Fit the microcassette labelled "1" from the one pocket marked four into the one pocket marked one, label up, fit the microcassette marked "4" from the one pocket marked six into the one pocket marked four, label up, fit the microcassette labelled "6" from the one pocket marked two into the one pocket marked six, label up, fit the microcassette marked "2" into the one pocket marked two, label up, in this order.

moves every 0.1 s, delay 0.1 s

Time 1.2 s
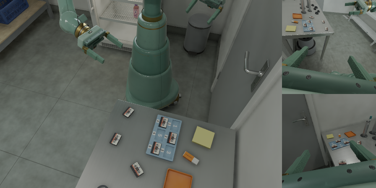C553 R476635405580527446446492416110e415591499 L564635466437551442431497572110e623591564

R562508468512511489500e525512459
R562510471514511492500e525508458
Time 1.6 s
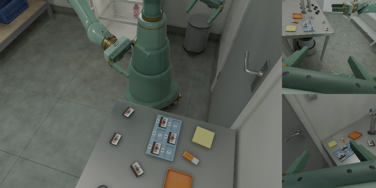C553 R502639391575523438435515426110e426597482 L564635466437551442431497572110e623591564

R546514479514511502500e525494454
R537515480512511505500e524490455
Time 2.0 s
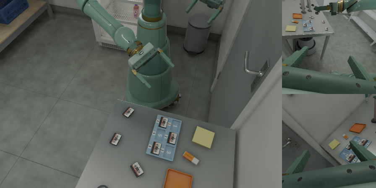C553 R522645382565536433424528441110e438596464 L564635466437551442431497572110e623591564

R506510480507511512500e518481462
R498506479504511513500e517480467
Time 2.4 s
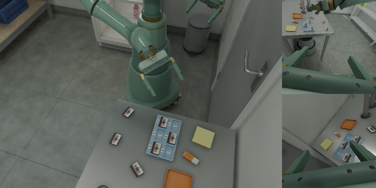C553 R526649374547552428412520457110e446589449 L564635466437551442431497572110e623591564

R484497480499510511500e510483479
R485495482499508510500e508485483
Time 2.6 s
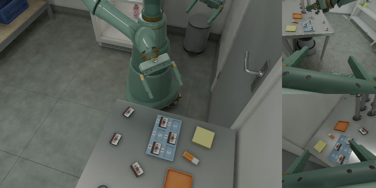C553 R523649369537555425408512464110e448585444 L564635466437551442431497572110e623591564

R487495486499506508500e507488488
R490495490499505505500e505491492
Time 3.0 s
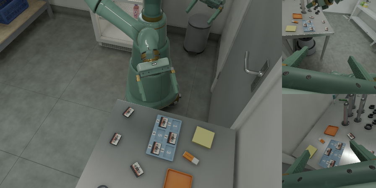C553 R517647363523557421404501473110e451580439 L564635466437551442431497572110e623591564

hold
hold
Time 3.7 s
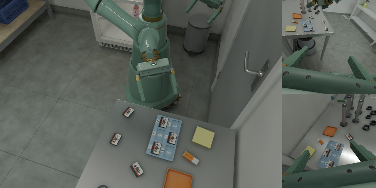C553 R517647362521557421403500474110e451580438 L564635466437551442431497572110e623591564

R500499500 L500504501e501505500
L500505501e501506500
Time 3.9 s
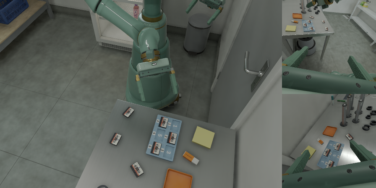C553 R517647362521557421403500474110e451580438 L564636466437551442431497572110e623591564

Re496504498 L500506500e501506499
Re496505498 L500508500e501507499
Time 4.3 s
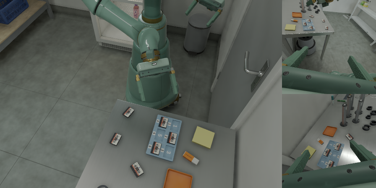C553 R517647362521557421403500474110e450582437 L564638466437551442431496572110e623594564

Re494507497 L500511500e501512500
Re494508497 L500512500e501513500
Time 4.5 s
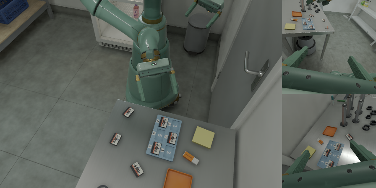C553 R517647363521557421403500474110e449583437 L564641466437551442431497572110e623596564

R500499500e494508497 L500513500e501514499
Re494509497 L500514500e501514499
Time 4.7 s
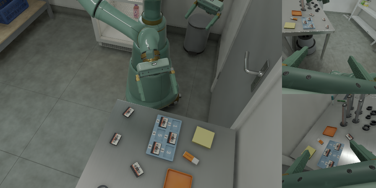C553 R517647362521557421403500474110e447585436 L564643466437551442431496572110e623599564

Re493510497 L500516501e501515500
Re493510496 L500517501e501517500
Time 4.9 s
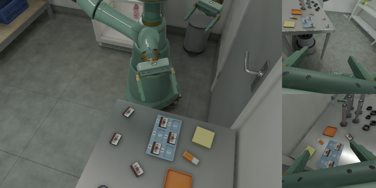C553 R517647362521557421403500474110e446586435 L564646466437551442431497572110e624602563

Re493510496 L499517500e501518500
Re493511496 L500518500e501519499
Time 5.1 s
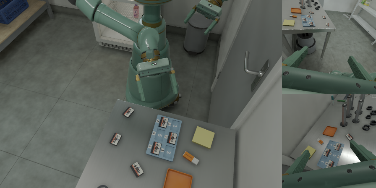C553 R517647363521557421403500474110e445589435 L564650466437551442431497572110e624605564

R500499500e493512496 L500519500e501519499
Re494513496 L500520501e501520500
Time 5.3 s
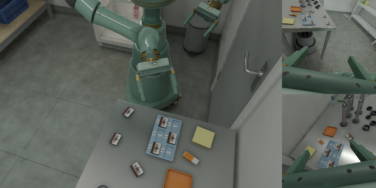C553 R517647362521557421403500474110e443591434 L564654466437551442431497572110e624609563

Re494513496 L500521501e501521499
Re494513495 L500522500e501521499
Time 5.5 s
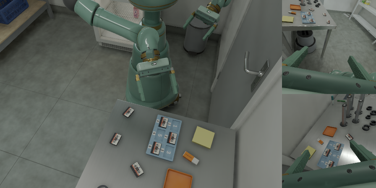C553 R517647362521557421403500474110e442594433 L564658466437551442431497572110e624613563

Re494513495 L500522500e501521499
Re495513495 L500522500e501521499
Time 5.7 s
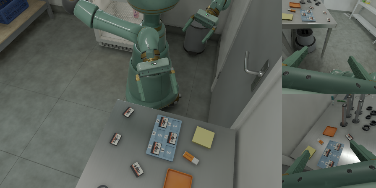C553 R517647363521557421403500474110e440596432 L564663466437551442431497572110e624618563

Re495514496 L500523501e501522499
R500499500e495514495 L500524500e501522499
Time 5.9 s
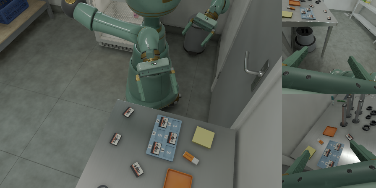C553 R517647363521557421404500474110e439599431 L564668466437551442431497572110e625622563

Re496514495 L500524500e501523499
Re496514495 L500524500e501523499
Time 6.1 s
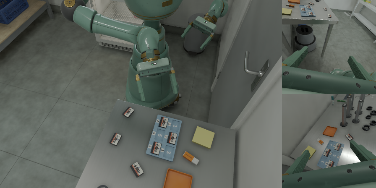C553 R517647363521557421404500474110e438602430 L564673466437551442431497572110e625627563

Re497515495 L500524501e501523500
Re497515495 L500523501e501522500
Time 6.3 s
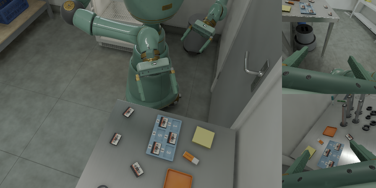C553 R517647362521557421404499474110e437605429 L564678466437551442431497572110e625632563

Re497514495 L500522500e501522499
R500499500500500499500e498514494 L500521500e501521499
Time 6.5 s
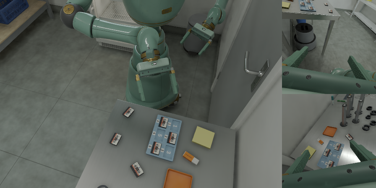C553 R517647363521557421404500474110e437608428 L564683466437551442431497572110e625636563

Re498514494 L500520500e502521499
Re498514494 L500521501e502521499
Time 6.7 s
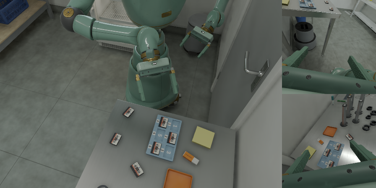C553 R517647363522557421404500474110e436611427 L564687466437551442431497572110e625641562

Re499515494 L500521500e501522499
Re500515494 L499522500e501522499
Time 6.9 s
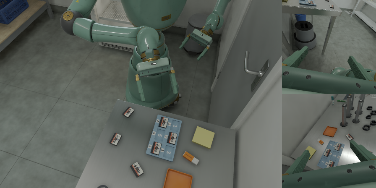C553 R517647363522557421404500474110e435614426 L564692466437551442431497572110e626645562

Re500514493 L499522500e501522499
Re500514493 L500521500e502522499
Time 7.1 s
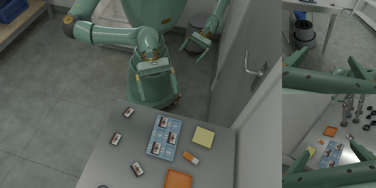C553 R517647363522557421404500474110e435617425 L564696466437551442431496572110e626650562

Re501515493 L500521500e502522499
Re501515493 L500521500e502522499
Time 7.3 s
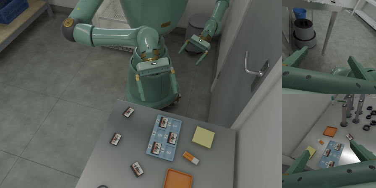C553 R517647362522557421404500474110e435620423 L564701466437551442431497572110e626654562

R500500500e501515492 L500522501e501522500
Re502515492 L500522501e501522500
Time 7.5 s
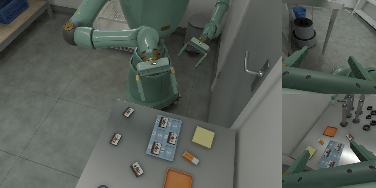C553 R517647362522557421404500474110e435623422 L564705466437551442431496572110e627659562

Re502515492 L500521500e502522499
Re502515492 L500520500e502522499
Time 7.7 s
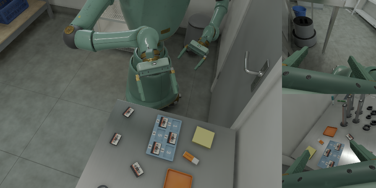C553 R517647362522557421404500474110e435626420 L564710466437551442431497572110e627664562

Re503515491 L500520500e502522500
Re503515491 L500519501e502522500
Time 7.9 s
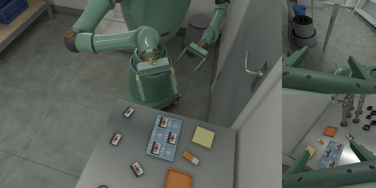C553 R517647363522557421404500473110e435630419 L564714466437551442431497572110e628668561

Re503514491 L500518501e502521500
Re503512492 L500517500e501519499
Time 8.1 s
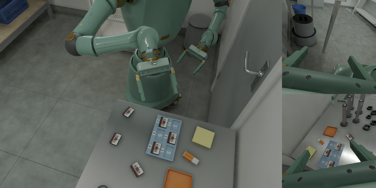C553 R517647362522557421404500474110e436633417 L564718466437551442431496572110e628673561

Re503511493 L499516500e501516499
Re503510493 L499515500e500515499
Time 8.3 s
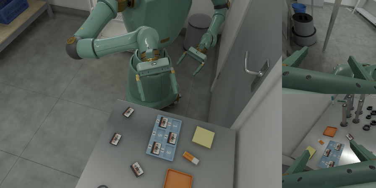C553 R517647362522557421404500474110e436635415 L564722466437551442431497572110e628677562

Re503509493 L500515501e500514500
Re503509494 L500513500e500513500
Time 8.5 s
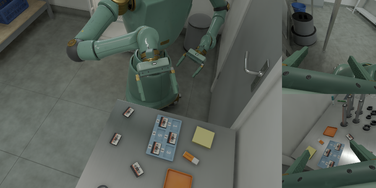C553 R517647362522557421404500474110e437637414 L564725466437551442431497572110e628680561

Re503508494 L500512500e500512499
R500501501e503507495 L500511500e500511499
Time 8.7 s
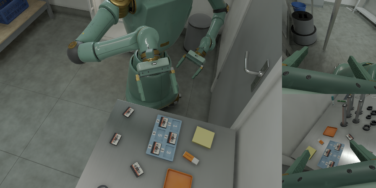C553 R517647362522557421404500474110e437639413 L564728466437551442431497572110e629683561

Re503506495 L500510501e501510500
L500508501e500509500
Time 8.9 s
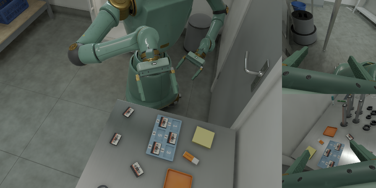C553 R517647362522557421404500474110e437641412 L564731466437551442431497572110e629685561

L500507500e500508500
L499506500e499506500
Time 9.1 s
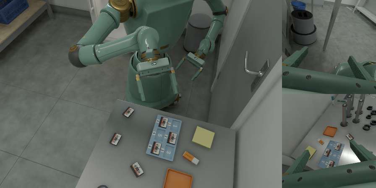C553 R517647362522557421404500474110e438642411 L564732466437551442431497572110e629687561

R500500500 L500505500e499505500
L500504500e499504500
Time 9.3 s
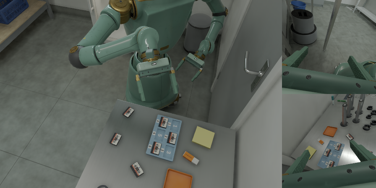C553 R517647362522557421404500474110e438643410 L564734466437551442431497572110e629688561

R500501500501500500500 L500503500e500503500
R500500500
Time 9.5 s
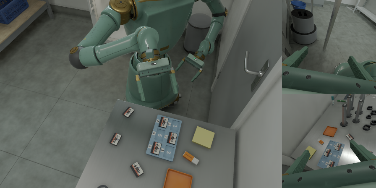C553 R517647362522557421404500474110e438643410 L564735466437551442431496572110e628689561

hold
hold
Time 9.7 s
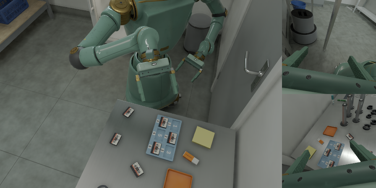C553 R517647362522558421404500474110e438643410 L564735466437551442431497572110e628690561

hold
R501506501500503500500
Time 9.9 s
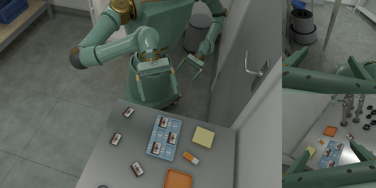C553 R517647362522558421404500474110e438643410 L564735466437551442431497572110e628690561

R502512501500506500500
R504520501499510500500
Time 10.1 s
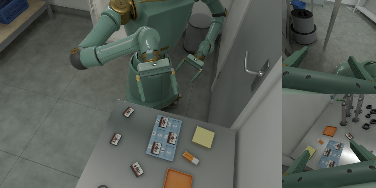C553 R517649362520558421403500476110e439643409 L564735466437551442431497572110e628690561

R505527501499513500483
R507533502499515501500
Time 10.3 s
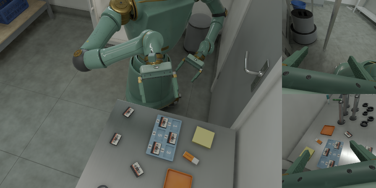C553 R518653363513557419401500484108e441645408 L564735466437551442431497572110e628690561

R507535502500517501483
R507536502500518500500
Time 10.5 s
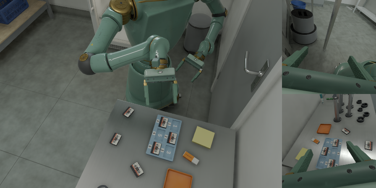C553 R519660363504557418400500495079e446649407 L564735466437551442431497572110e628690561

R507537503499518500483
R506538503499517500500
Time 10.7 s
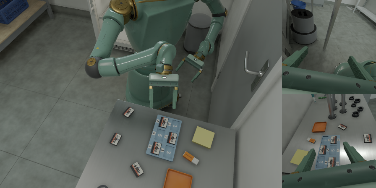C553 R521668363493557418400500508063e453652405 L564735466437551442431497572110e628690561

R506538503499516501483
R505535503500512500500
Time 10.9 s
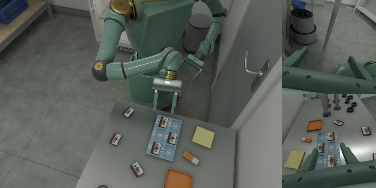C553 R522676363483556419402500520046e459657405 L564735466437551442431497572110e628690561

R503530502500508500500
R500523501500504500500
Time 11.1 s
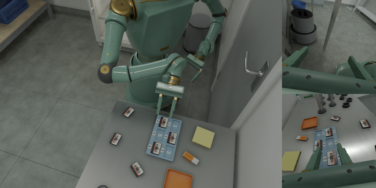C553 R523683364477556420404500528043e464661406 L564735466437551442431496572110e628690561

R500516501
R500508501
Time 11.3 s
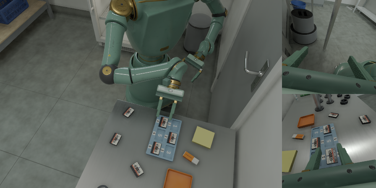C553 R523688364474556421405499530043e465664406 L564735466437551442431496572110e628690561

R500503501
hold
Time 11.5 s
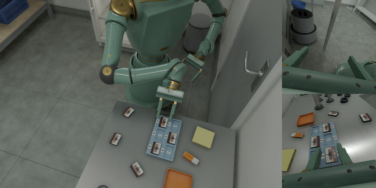C553 R523689364475556421405499530043e465664407 L564735466437551442431496572110e628690561

hold
R500506499
R501513499
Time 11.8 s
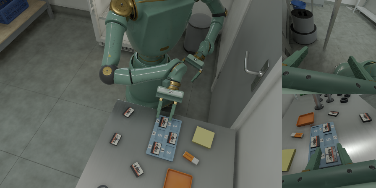C553 R523689364475556421405499530043e465664407 L564735466437551442431496572110e628690561

R501515499
R500512500500500500495
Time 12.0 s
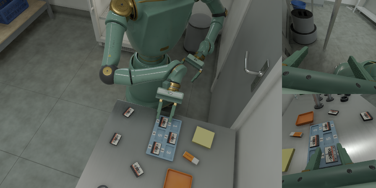C553 R524692364475556421405499530043e465665407 L564735466437551442431497572110e628690561

R500507500
R500503501500500500495
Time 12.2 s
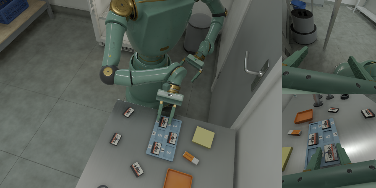C553 R524695364475556421405499530038e465666407 L564735466437551442431497572110e628690561

R500500501
R500499501500500500495
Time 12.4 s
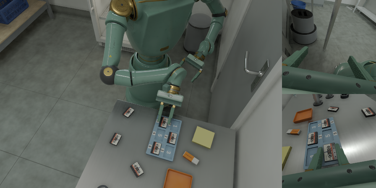C553 R524695364474556421405499530033e466666407 L564735466437551442431497572110e628690561

hold
R500500500500500500495
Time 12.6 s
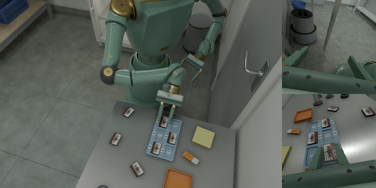C553 R524695364474556421405499530032e466666407 L564735466437551442431496572110e628690561

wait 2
R499495500
R500490500
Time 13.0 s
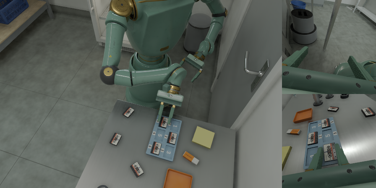C553 R524695364474556421405499530032e466666407 L564735466437551442431496572110e628690561

R505485499
R512484496
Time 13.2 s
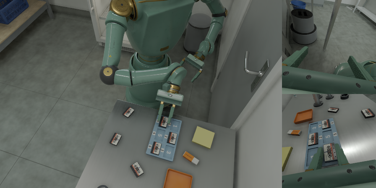C553 R524694364475556421405499530032e466666407 L564735466437551442431496572110e628690561

R523488493
R529495491
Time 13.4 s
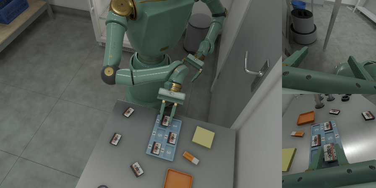C553 R526690363474556421405499530032e468665407 L564735466437551442431497572110e628690561

R525503493
R515509496
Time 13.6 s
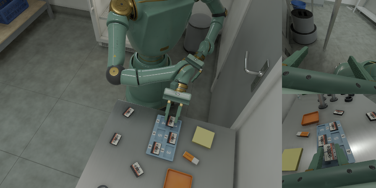C553 R532689361474556421405499531032e474664406 L564735466437551442431497572110e628690561

R506510499
R502507500
